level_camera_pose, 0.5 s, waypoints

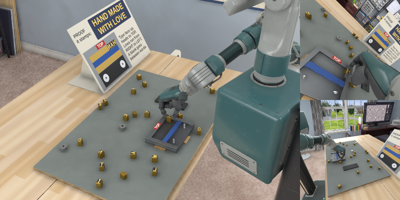R 67 834 1077, 0 100 2, -88 -1 47, 6, tips 16 31 124, 16 60 125, 7 45 65, -10 42 58, -21 41 52. Camera 885, 0 58 82, 100 0 0
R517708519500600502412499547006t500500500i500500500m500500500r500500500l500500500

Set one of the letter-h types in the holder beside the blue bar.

R517709520500600502412499547000t500505499i501495499r500499500
